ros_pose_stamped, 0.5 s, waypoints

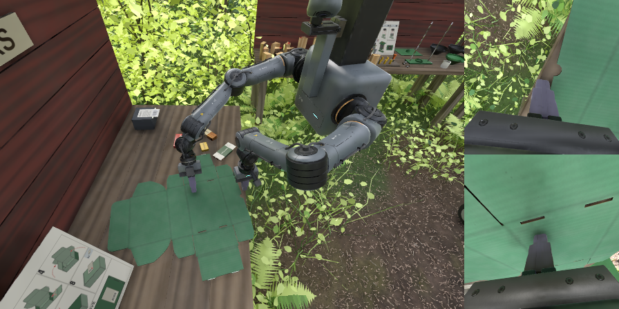R 625 104 20, -1 51 -86, -100 5 4, 0. L 405 148 25, 0 0 -100, 100 2 0, 0. Base. Camera 626 721 855, -19 -67 -72, -97 25 2
right_pose: {position: {x: 0.6254, y: 0.1043, z: 0.0201}, orientation: {x: -0.662, y: 0.702, z: 0.197, w: 0.175}}
right_gripper: {position: 0.0000}
left_pose: {position: {x: 0.4051, y: 0.1478, z: 0.0249}, orientation: {x: 0.700, y: 0.714, z: -0.001, w: 0.001}}
left_gripper: {position: 0.0000}
base: {forward: 0.0000, left: 0.0000, turn_left: 0.000}

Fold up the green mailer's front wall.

right_pose: {position: {x: 0.6221, y: 0.1017, z: 0.0052}, orientation: {x: -0.662, y: 0.704, z: 0.194, w: 0.172}}
right_gripper: {position: 0.0004}
left_pose: {position: {x: 0.4033, y: 0.1471, z: 0.0190}, orientation: {x: 0.700, y: 0.714, z: -0.001, w: 0.001}}
left_gripper: {position: 0.0015}
base: {forward: 0.0002, left: 0.0002, turn_left: 0.000}
